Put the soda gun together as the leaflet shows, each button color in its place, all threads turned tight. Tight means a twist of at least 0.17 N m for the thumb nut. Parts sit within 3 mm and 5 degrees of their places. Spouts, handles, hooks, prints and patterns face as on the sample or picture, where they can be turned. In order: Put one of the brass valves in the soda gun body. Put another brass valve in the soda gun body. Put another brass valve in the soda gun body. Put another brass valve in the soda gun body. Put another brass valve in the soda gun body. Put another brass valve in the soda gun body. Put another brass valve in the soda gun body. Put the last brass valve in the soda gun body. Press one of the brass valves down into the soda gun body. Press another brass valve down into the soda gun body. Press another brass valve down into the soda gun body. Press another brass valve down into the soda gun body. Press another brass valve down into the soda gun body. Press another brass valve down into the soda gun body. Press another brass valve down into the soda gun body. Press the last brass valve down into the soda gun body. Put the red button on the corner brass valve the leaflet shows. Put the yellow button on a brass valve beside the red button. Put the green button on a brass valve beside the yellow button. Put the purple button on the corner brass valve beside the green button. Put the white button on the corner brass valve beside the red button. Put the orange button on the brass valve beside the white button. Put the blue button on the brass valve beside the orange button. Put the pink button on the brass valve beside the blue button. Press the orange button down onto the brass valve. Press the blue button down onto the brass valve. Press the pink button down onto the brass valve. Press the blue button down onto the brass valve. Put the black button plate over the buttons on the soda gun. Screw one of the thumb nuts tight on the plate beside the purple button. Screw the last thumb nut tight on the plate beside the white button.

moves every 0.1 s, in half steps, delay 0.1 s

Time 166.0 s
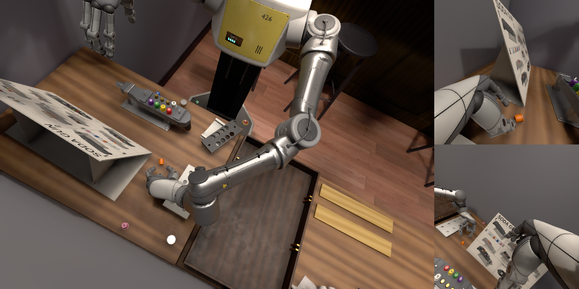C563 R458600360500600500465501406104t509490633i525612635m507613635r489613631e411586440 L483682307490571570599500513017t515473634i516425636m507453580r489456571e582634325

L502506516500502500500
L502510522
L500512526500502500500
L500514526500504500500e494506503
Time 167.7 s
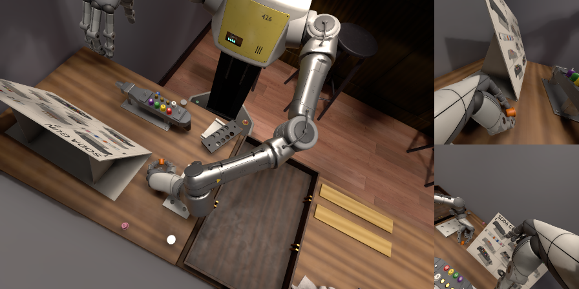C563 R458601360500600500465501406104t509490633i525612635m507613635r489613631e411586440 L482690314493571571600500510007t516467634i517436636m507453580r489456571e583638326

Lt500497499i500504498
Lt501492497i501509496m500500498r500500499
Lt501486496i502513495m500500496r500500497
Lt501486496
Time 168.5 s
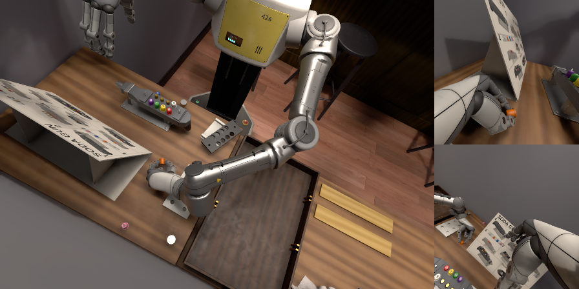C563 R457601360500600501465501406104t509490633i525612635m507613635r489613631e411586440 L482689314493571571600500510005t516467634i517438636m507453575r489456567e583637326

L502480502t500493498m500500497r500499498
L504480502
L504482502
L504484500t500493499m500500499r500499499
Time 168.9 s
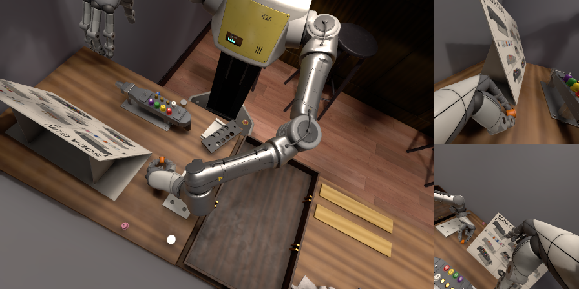C563 R458601360500600500465501406104t509490633i525612635m507613635r489613631e411586440 L482685315493571570600500510005t516467634i517438636m507453572r489456564e584636325

L504488500
hold
hold
L502498502
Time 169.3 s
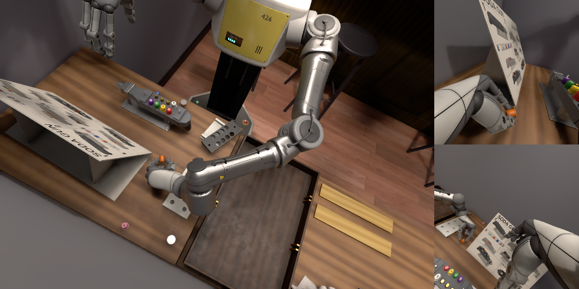C563 R458601360500600500465501406104t509490633i525612635m507613635r489613631e411586440 L482683314493571570600500510005t516467635i517438636m507452571r489455563e585635325

L502496502
L502482502496502500500
L504468502490504499500e498472496
L502466504480506500500e505464494
L501472506472510499500e501458494
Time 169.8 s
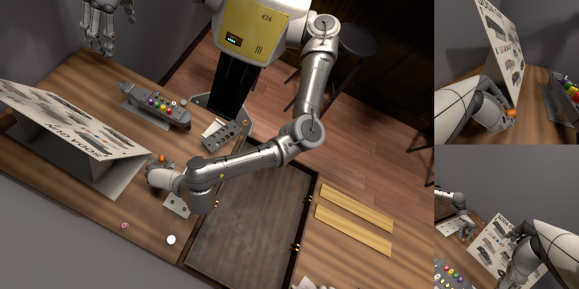C563 R457601360500600501465501406104t509490633i525612635m507613635r489613631e411586440 L482680314495573568600500508005t516467635i517438636m507452571r489455563e585632324

L502474504466512499500e499458494
L502476504464512499500
L502476502466512501500
L502478502466512501500t500493498
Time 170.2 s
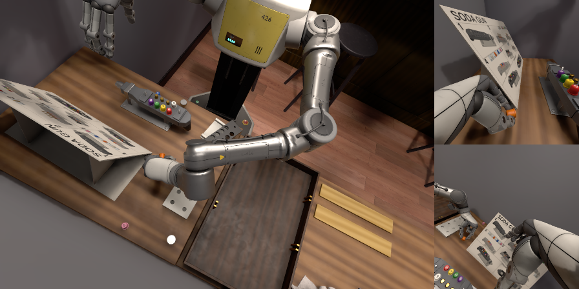C563 R457601360500600500465501406104t509490633i525612635m507613635r489613631e411586440 L482676314500587550600500500005t516467635i517438636m507452571r489455563e587623323

L502480500466512503500
L502480498466512503500
L500482496465512505500
L501486494465512505500e506468501
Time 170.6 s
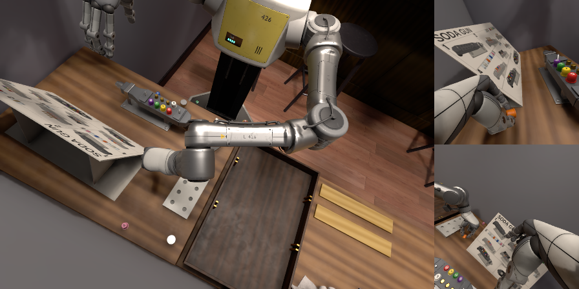C563 R458600360500600500465501406104t509490633i525612635m507613635r489613631e411586439 L482671312502597523600500490005t516467634i517438636m507452571r489455563e590614322

L503490492465512505500
L503494490465512505500t500493498
L503498490465512507500t500493498
L503500490465512507500t500493498
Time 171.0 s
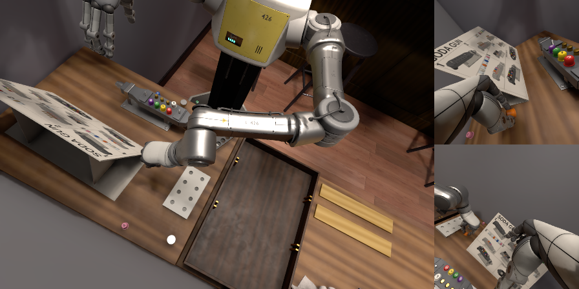C563 R458601360500600501465501406104t509490633i525612635m507613635r489613631e411586440 L482670309500600498598500481005t516467634i517438636m507452571r489455563e592608322

L503506490467512509500t500493498
L505508492467512509500t500493498
L505512494467512509500t500493498
L504514496467512511500t500493498
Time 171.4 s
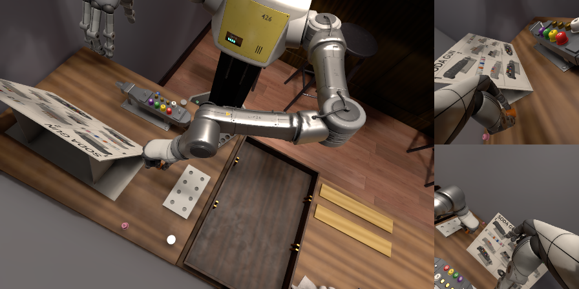C563 R458601360500600501465501406104t509490633i525612635m507613635r489613631e411586440 L481671306493596473596500473005t516467634i517438636m507452571r489455563e596608321

L504518498467512513500t500493498i501507498
L506518501467512513500t500493498
L506520501469512513500t500491498i501508497m500499498r500499499
L504520502469512513500t500493498i501507497
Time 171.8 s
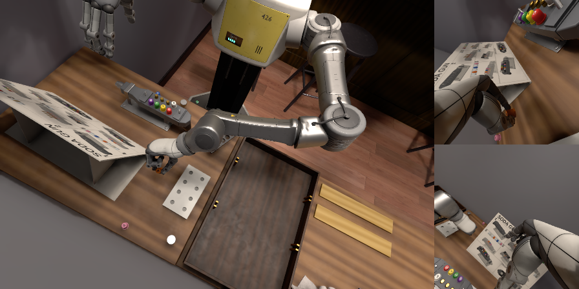C563 R458601360500600500465501406104t509490633i525612635m507613635r489613631e411586440 L482675304482586452593500464005t516466634i517438636m507452571r489455563e601617320

L504520502468512515500t500491498i502508497r500499498
L506522503468512515500t500490497i502510497m500500499
L506528503477508510500t500488497i502511497m500500499
L504530502487504507500t500487496i501512496
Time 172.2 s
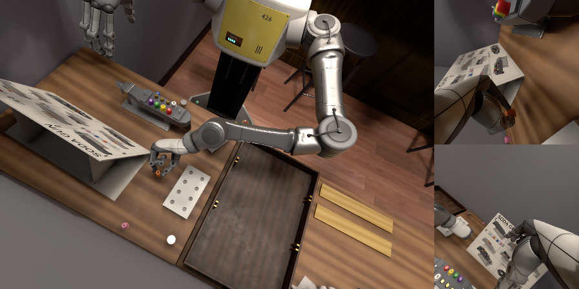C563 R457601360500600500465501406104t509490633i525612635m507613635r489613631e411586440 L481678304471573438590500457005t516466634i518438635m507451569r489453561e605628321

L502522500494502503500t500489497i501511496m500500499
Lt500494499i501507498
Lt499494499i501506498m500500501
Lt500494498r500501501
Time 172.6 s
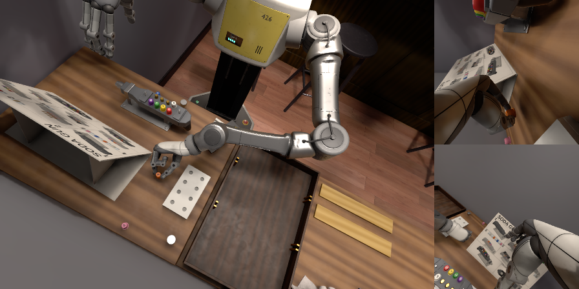C563 R457601360500600500465501406104t509490633i525612635m507613635r489613631e411586440 L481683304467568435589500455006t516467634i517438636m507451568r489453561e606636322

Lt500493498m500501502
L504510502t500493498e494504501
L502520502t500493498r500500501
L502524500t500494498
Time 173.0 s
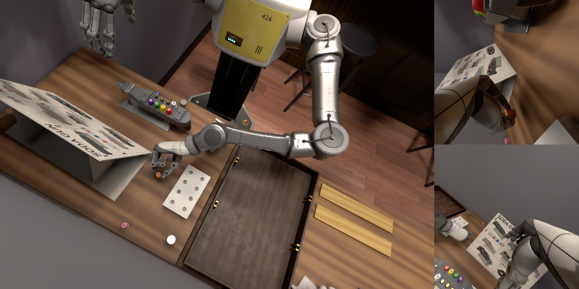C563 R458600360500600500465501406104t509490633i525612635m507613635r489613631e411586440 L482684304467568435589500455005t516467634i517438636m507452570r489454562e606637322

L502520500t500494498
L504514500t499494499
L504508502t499493499
L502504502t500493499
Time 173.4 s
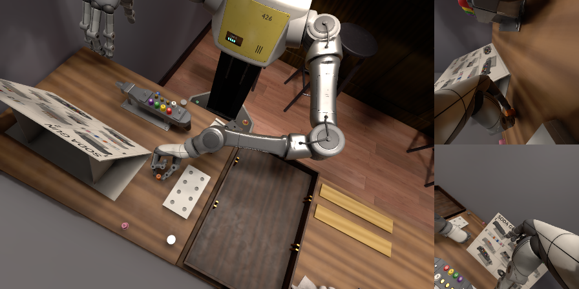C563 R458601360500600501465501406104t509490633i525612635m507613635r489613631e411586440 L481688304467568435589500455005t516467634i517438636m507452570r489454562e606640323

Lt500493498
Lt499493498
Lt499493498
Lt499494498
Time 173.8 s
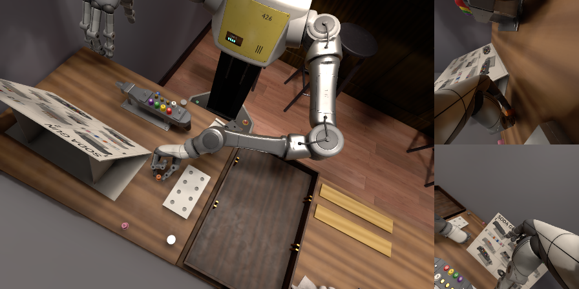C563 R458601360500600500465501406104t509490633i525612635m507613635r489613631e411586440 L481689304467568435589500455005t516466634i517438636m507452570r489454562e606640323

Lt499494498
Lt499494498
L504500500t499493498
Lt499493498
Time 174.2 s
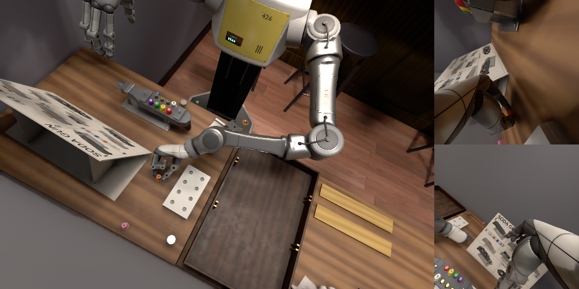C563 R458601360500600500465501406104t509490633i525612635m507613635r489613631e411586440 L481689304467568435589500455005t516467634i517438636m507452570r489454562e606640323

Lt499493499
L502498502t499494499
Lt499494498
Lt499493498
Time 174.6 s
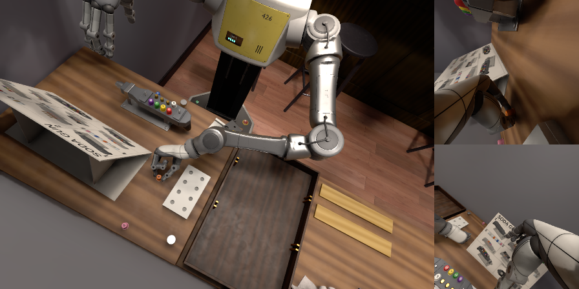C563 R458601360500600500465501406104t509490633i525612635m507613635r489613631e411586440 L482689304467568435589500455005t516467634i517438636m507452570r489454562e606640323

L502500500t499493498
Lt499493498
Lt499493498
Lt499493498
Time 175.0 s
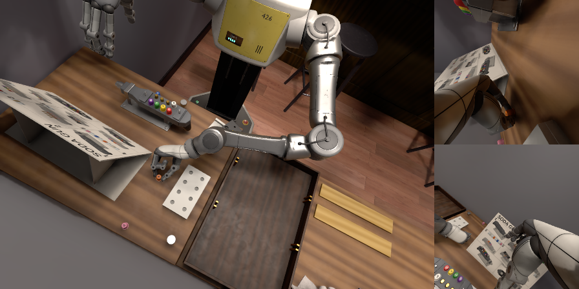C563 R458601360500600500465501406104t509490633i525612635m507613635r489613631e411586440 L481689304467568435589500455005t516467634i517438636m507452570r489454562e606641323

Lt499494499
Lt499495499i501505499
Lt500498500i500502500
Lt500500499i500499500
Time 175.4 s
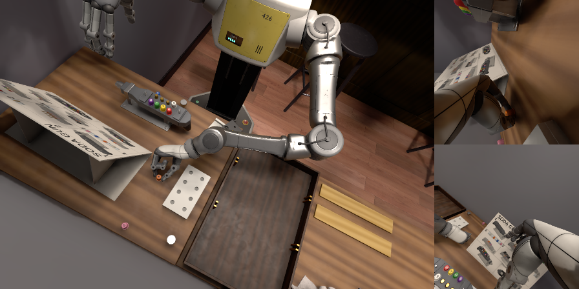C563 R458601360500600500465501406104t509490633i525612635m507613635r489613631e411586440 L481689304467568435589500455005t516467634i517438636m507452570r489454562e606641323

Lt500501500
hold
Lt500501500i500499500
L502498502t499503500i499496500
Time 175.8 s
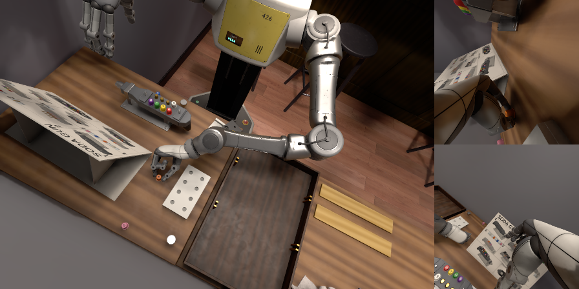C563 R458601360500600500465501406104t509490633i525612635m507613635r489613631e411586440 L482690304467568435589500455008t515468634i517436636m507452570r489454562e606641323

Lt499506500i499491500m500500502r500501503
Lt499506500i499490500m500501506r500501505
Lm500500505r500501506
Lt500501500i500497500m500499504r500501505
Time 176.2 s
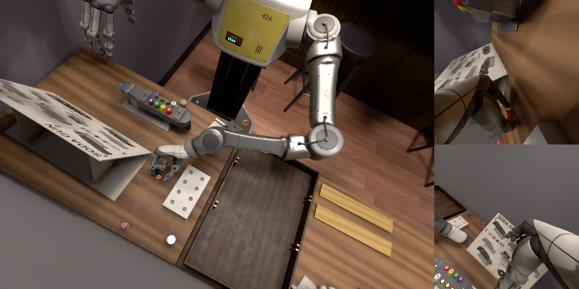C563 R458601360500600500465501406104t509490633i525612635m507613635r489613631e411586440 L481690304467568435589500455016t515473634i516429636m507453573r489455565e606641323

Lt500498500m500500502r500501504
L504496502m500500502
L506486505m500500502
L507476509m500500502
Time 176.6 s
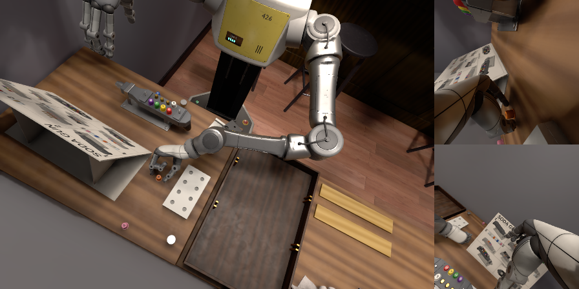C563 R458601360500600500465501406104t509490633i525612635m507613635r489613631e411586440 L482690304467568435589500455018t515473634i516425636m507453577r489456571e606641323

L507468513m500500502
L507464513
L507464511m499500501
L507470509
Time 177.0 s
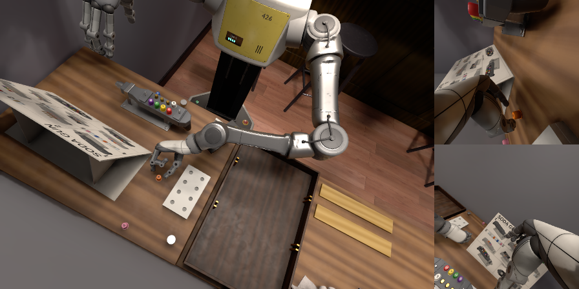C563 R458601360500600500465501406104t509490633i525612635m507613635r489613631e411586440 L483683306467568435589500455017t515473634i516425636m507453579r489456571e608635322

L505484509m500500501
hold
hold
hold
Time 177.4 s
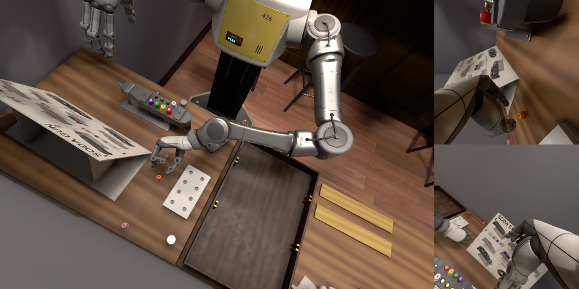C563 R458601360500600500465501406104t509490633i525612635m507613635r489613631e411586440 L483680307467568435589500455017t515473634i517425636m507453580r489456571e608634321

L502480500502498498500t500503500i500498499
L502464500506494497500
L500460498517486494500i500498500
L498464498523480490500
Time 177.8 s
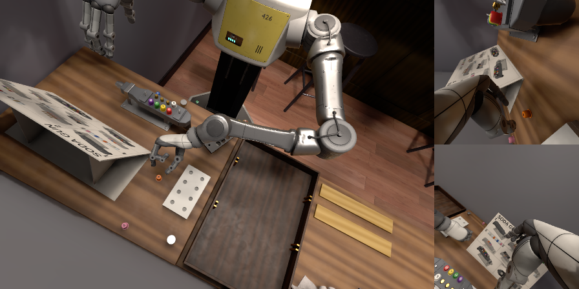C563 R458601360500600501465501406104t509490633i525612635m507613635r489613631e411586440 L483676307471571436591500458020t514475634i517424635m507453580r489456571e607630321

L498466496527478490500
L498468496527478490500
L497470492529478491500e472446499
Re501504494 L497474490529478493500e472452503
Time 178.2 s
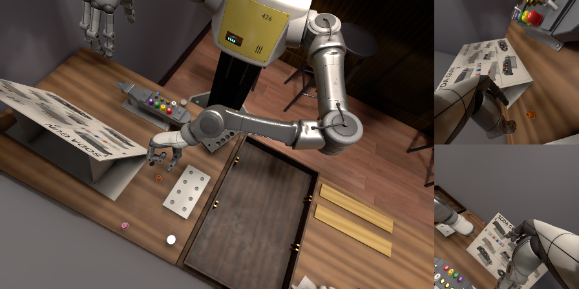C563 R457601360500600501465501406104t509490633i525612635m507613635r489613631e411586440 L483670307485584448596500473021t514476634i517423636m507453580r489456571e602619320

L495486485529478495500
L496498482528478497500
L498512484528478497500
L499518488528476497500
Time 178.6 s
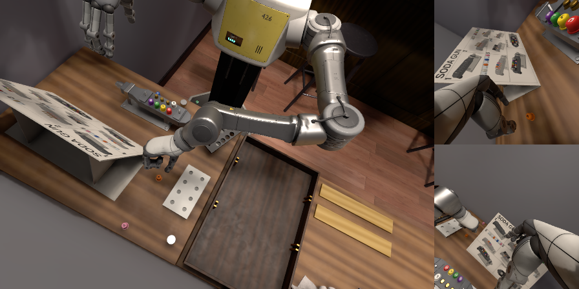C563 R458601360500600500465501406104t509490633i525612635m507613635r489613631e411586439 L482669304496594466599501489021t514476634i517423636m507453580r489456571e597612321

L499522494528476499500
L501522494528478501500
L503524494528478503500
L502526496526478502500
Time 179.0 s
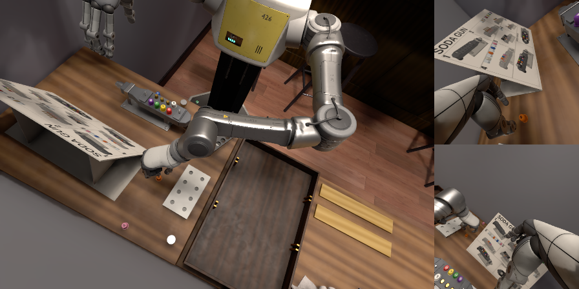C563 R458601360500600500465501406104t509490633i525612635m507613635r489613631e411586440 L482675303501599490600500508021t514476634i517423636m507453580r489456571e594616321

L502530498520484502500
L504532498512492501500
L504520500504496502500
hold
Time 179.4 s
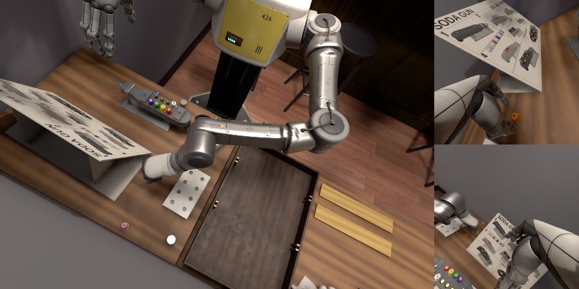C563 R457601360500600500465501406104t509490633i525612635m507613635r489613631e411586440 L481681302500600500599500517021t514476634i517423636m507453580r489456571e593621321

hold
L502498502500500500500
hold
L502502500t500498500i499502500
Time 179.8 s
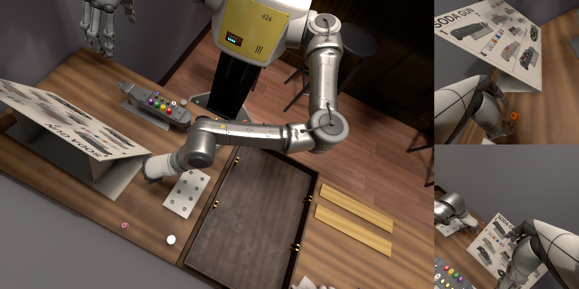C563 R458600360500600500465501406104t509490633i525612635m507613635r489613631e411586440 L481681303500600500599500517021t514476634i517423636m507453580r489456571e594621321

L502518498t501495500i500505500
L500534496i500505500
L500532498t501496500i500506500
L502522500t501497500i500506500
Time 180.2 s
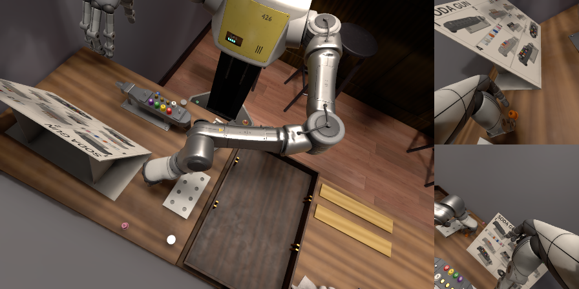C563 R458601360500600500465501406104t509490633i525612635m507613635r489613631e411586440 L481686302500600500599500517015t515471634i517427636m507453580r489456571e593624321

Lt500497500i500506500
Lt500497500i500506500
Lt501497500i501506500
L502498500t501496500i501506500
